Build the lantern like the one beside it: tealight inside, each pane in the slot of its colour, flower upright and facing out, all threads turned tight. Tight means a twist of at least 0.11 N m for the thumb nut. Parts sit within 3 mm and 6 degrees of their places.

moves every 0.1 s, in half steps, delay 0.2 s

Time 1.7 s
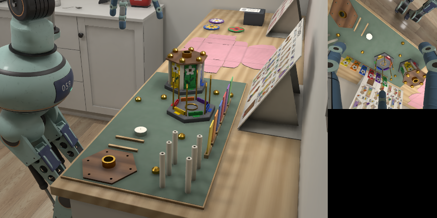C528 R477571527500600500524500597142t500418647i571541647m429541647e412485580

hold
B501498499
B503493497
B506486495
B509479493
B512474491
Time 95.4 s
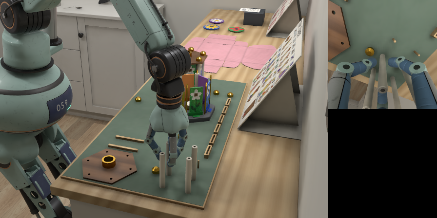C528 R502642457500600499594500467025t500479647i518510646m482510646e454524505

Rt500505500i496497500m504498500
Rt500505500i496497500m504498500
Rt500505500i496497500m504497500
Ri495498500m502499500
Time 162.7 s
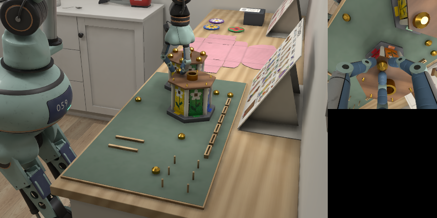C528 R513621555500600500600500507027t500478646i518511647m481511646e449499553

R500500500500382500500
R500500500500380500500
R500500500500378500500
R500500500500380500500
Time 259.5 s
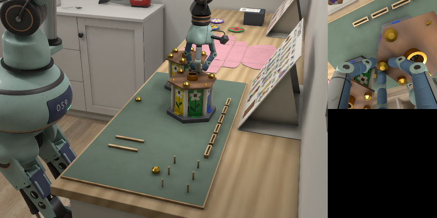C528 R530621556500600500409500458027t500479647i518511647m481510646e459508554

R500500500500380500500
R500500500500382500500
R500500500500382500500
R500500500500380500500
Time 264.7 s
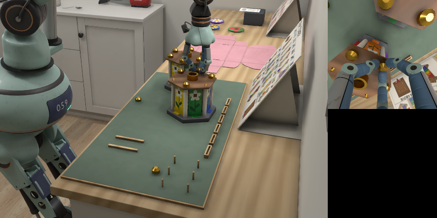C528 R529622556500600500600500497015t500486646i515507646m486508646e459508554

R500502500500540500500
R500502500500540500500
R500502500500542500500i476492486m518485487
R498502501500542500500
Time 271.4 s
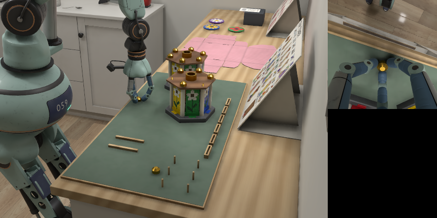C528 R478652563500600500549500587020t500482646i516509647m485509647e456505557

Rt500508496i489493494m512493493
Rt500509495i489493493
Ri489494494
Rt500508496i489495495
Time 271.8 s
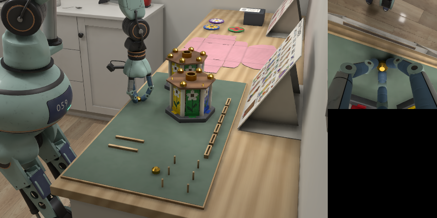C528 R478652563500600500549500587017t500483646i515508646m486508646e456505557

hold
hold
R500478500500498500500
R500454500500492500500
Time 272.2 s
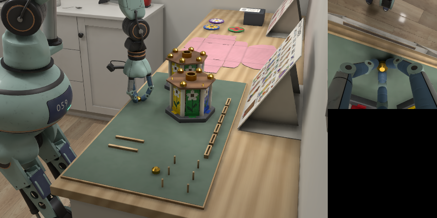C528 R478652563500600500549500587016t500484646i514508646m486508646e456505557

R502430499500468500500
R507416496500442500500
R515412490500426500500
R521418484500420500500
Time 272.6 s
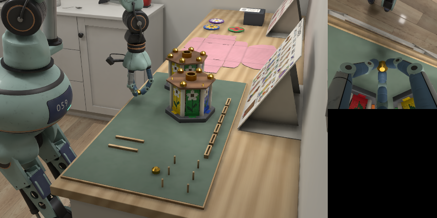C528 R478643563500600500539500592016t500484646i514508646m486508646e448499557

R533424477500418500500
R543432471500416500500
R552444462498416501500
R559454458498418501500
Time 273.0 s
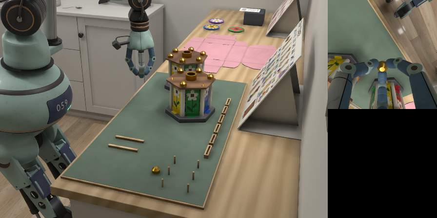C528 R483625560500600500483500599016t500484646i514508646m486508646e434490554

R563464453500418500500
R564474452500420500500
R564488452499426498500
R560506457499440498500
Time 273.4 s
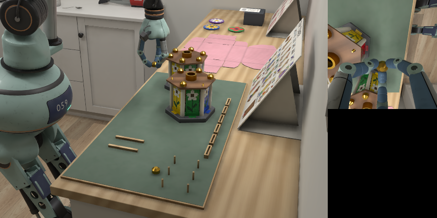C528 R495614551499600500429499570016t500484646i514508646m486508646e433490551

R540522470499462498500
R518530487500484500500
R503520498
R500508500499500498500
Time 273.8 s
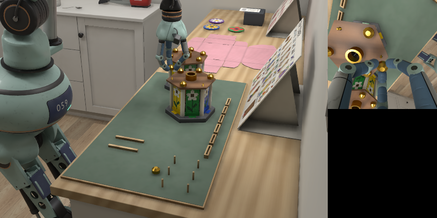C528 R506615542499600500406499534016t500484646i514508646m486508646e442495548

hold
hold
R499508503
R499516503500498500500
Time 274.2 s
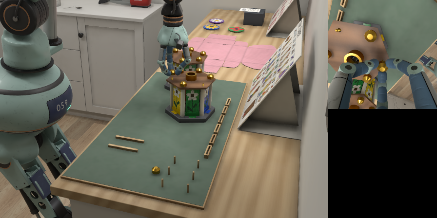C528 R507618541500600500405500532016t500484646i514508646m486508646e443496548

R498518501
R500518500500508500500
R500512500500550500500
R500504500500594500500
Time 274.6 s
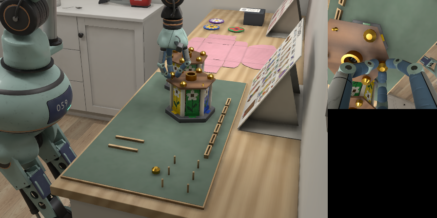C528 R507620542500600500405500531016t500484646i514508646m486508646e445497548

R498502501500614500500
R500502500500620500500
R500502500500620500500
R500502500500622500500m510492494
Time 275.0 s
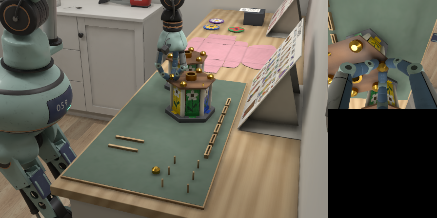C528 R507622542500600500438500578016t500484645i514507646m486508646e446497547

R500502500500622500500
R500502500500620500500
R500502500500622500500
R500502500500620500500
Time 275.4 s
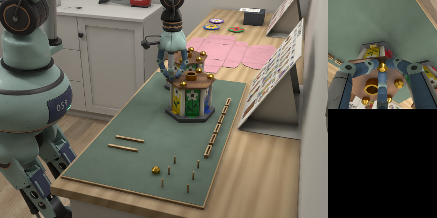C528 R507622542500600500522500598016t500484645i514507646m486508646e446497548

R500502500502620499500
R500502500502620499500
R500502500500622500500
R500502500500620500500
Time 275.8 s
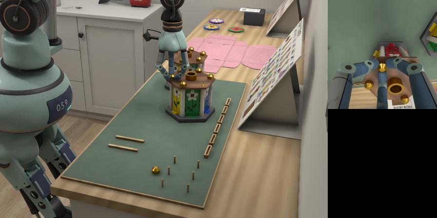C528 R507622542500600500590500544016t500484645i514507646m486508646e446497548

R500502500500620500500
R500502500500620500500
R500502500500622500500
R500502500502622499500
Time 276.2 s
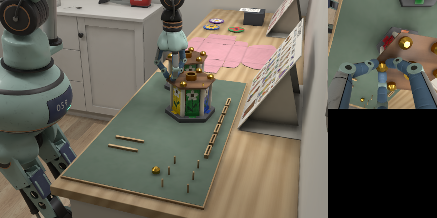C528 R507622542500600499591500458016t500484645i514508646m486508646e446497548

R500502500502620499500
R500500500500620500500i489496495
R500502500500620500500
R498502501500622500500
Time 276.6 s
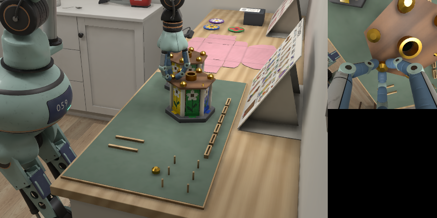C528 R507622542500600500523500403016t500484645i514508646m486508646e446497547

R498500501500618500500
R500502500500620500500
R500502500500620500500
R498500501500610500500
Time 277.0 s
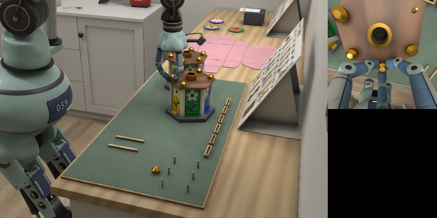C528 R507622542500600500438500421016t500484645i514508646m486508646e446497547

R498502501500568500500
R500502500500526500500
hold
hold
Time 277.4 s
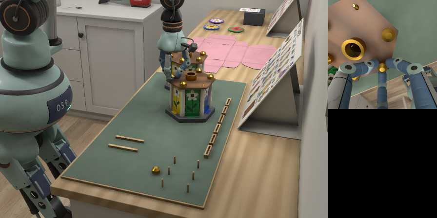C528 R507622542500600500401500484016t500484645i514508646m486508646e446497547

R501496502t500506498i492497496m508494496
R501494502t500502499i497499499m503498499
R500494500t500499500i501500500m499500500
R500494500500492500500t500497500i502501500m497501500
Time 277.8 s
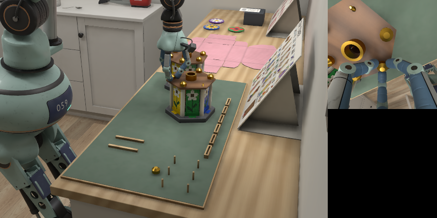C528 R507622542500600500401500486017t500483646i514508646m486508646e446497548

R500496500500450500500m498501499
R501498502500406500500
R500500500500386500500
R500500500500382500500
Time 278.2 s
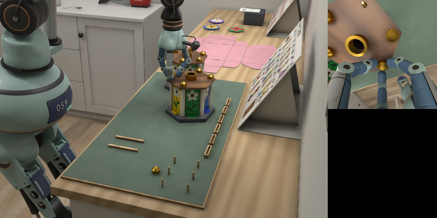C528 R507621542500600500408500461022t500481646i516509646m483509646e445497548

R500500500500380500500
R500500500500380500500t500499500i502501500m498501500
R500502500500380500500
R500502500500378500500t500498501m498501501
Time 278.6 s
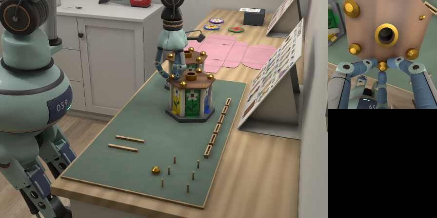C528 R507621542500600500472500404023t500480646i517509646m483509646e445497548

R500500500500380500500m499501501
R500500500500380500500
R500500500500380500500i501501500
R500500500500380500500
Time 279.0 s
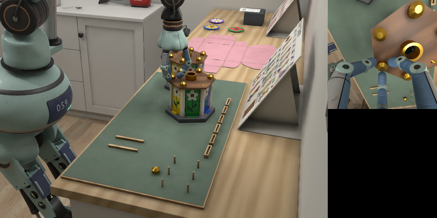C528 R507621542500600500558500418027t500478647i518510646m481511647e445497548

R500500500500380500500
R500500500500378500500
R500502500500380500500
R500502500500382500500
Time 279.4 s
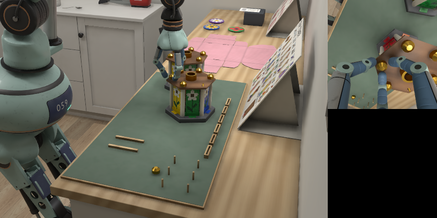C528 R507621542500600500600500495028t500478647i519511646m481511647e445497548

R500500500500380500500
R500500500499380498500
R500500500499380498500
R500500500500378500500
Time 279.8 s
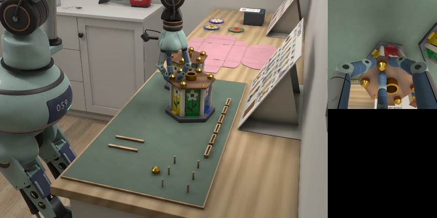C528 R507621542500600500559500581028t500478647i519511646m481511647e445497547

R500500500500382500500
R500500500500380500500
R500500500500380500500
R500500500500378500500t500505500i496498500m504497500
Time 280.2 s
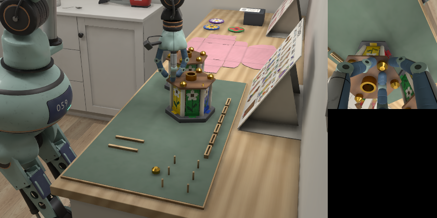C528 R507621542500600500484500599028t500478647i519511646m481511647e445497547

R500500500499378498500
R500500500499390498500t500505500m505497500
R500500500500430500500t500505500i496498500m505498500
R500500500500474500500t500500499m503499500
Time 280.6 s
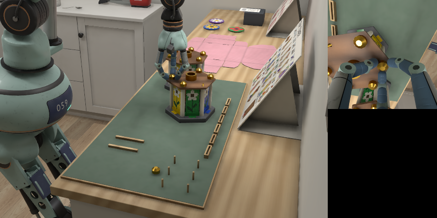C528 R507621542500600500413500549021t500482647i516510646m484509647e445497547

Rt500503498i498498499m504499498
Rt500507497i494495496m509496495
R500502500500508500500t500511496i489493494m513494493
R500502500500550500500t500511495i489493493m513493493
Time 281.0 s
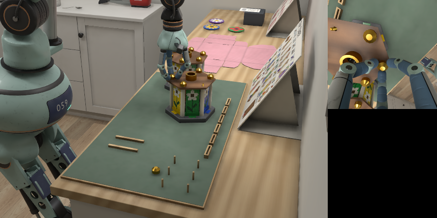C528 R507621542500600500405500530018t500483647i515509647m485508647e445497547

R500500500500596500500i489493494
R499500498500616500500
R499500498500620500500i488494494
R499498498500620500500t500509496
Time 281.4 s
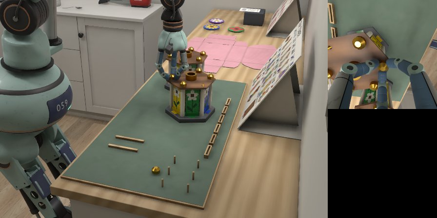C528 R507622542500600500429500571016t500485646i515508646m486508646e446497547

R499498498501618502500
R498500501501620502500
R498500501500620500500
R497498499500620500500
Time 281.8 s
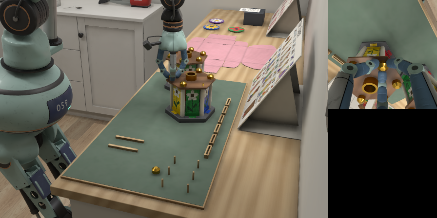C528 R507622542500600500510500599016t500485646i515509646m486508646e446497547

R498498501500622500500
R498500501500620500500
R498500501500620500500
R498500501500620500500
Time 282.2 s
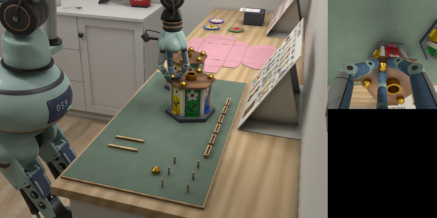C528 R507622541500600500590500544016t500485646i515509646m486507646e445497547

R500500500500620500500
R500498500500622500500
R500498500502618499500
R500500500502620499500
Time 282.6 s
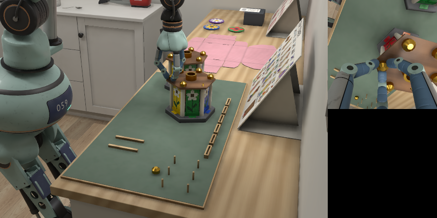C528 R507622542500600499595500468016t500485646i515509646m486507646e446497548

R500500500500620500500
R501498502500620500500
R501498502500620500500
R500500500500620500500
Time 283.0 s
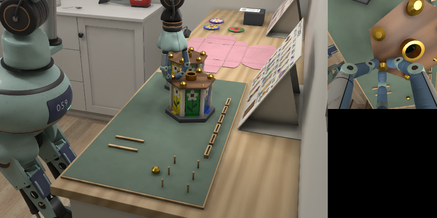C528 R507622542499600500534500406016t500485646i515509646m487507646e446497547

R500500500500620500500
R500498500500622500500
R500498500500620500500t500507497i491495496m509495496
R500498500500622500500t500502499i497498499m503498499
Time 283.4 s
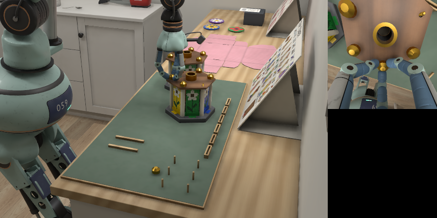C528 R507622542499600500448500414016t500485646i515509646m487507646e446497548

R500496500500612500500t500499500i501501500m499500500
R500496500500570500500t500497500i502502500m497501500
R500498500500526500500t500496499i503502499m496502499
hold
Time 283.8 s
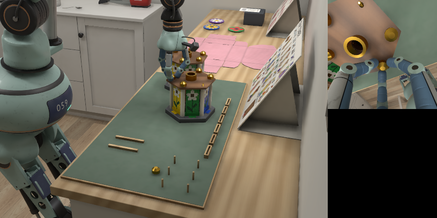C528 R507621542500600500402500481020t500482647i517509647m485508647e445497547

Rt500498500i501501500m498502500
R500500500498490501500
R500500500498450501500m499501501
R502500499500406500500t500499500
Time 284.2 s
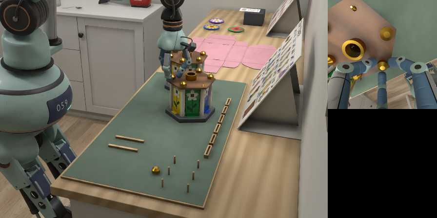C528 R507621542500600500401500485026t500479646i519511646m482510646e445497547

R502500499500384500500
R499500498500380500500
R500500500500380500500
R500500500500380500500
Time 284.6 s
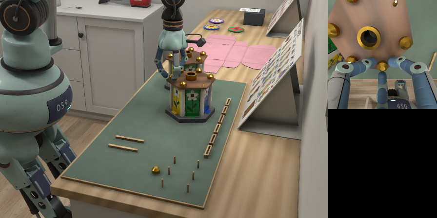C528 R507621542499600499433499426027t500478646i519511646m481511647e446497548

R500500500500380500500
R500500500500380500500
R500500500500380500500
R500500500500380500500
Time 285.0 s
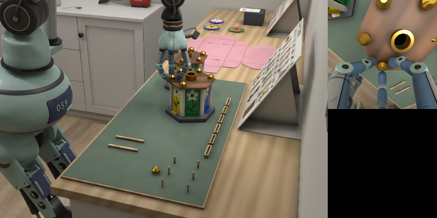C528 R507621542500600499516499401028t500478646i519511646m481511647e445497548

R500500500500378500500
R500500500500380500500
R500500500500382500500
R500500500500380500500
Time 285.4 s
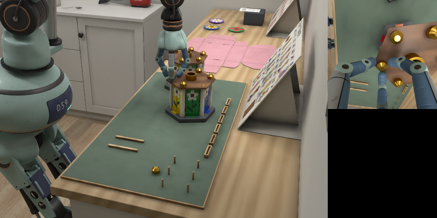C528 R507621542500600499587499451028t500478646i519511646m481511647e445497548

R500500500500382500500
R500500500498378501500
R500502500498380501500
R500502500500380500500
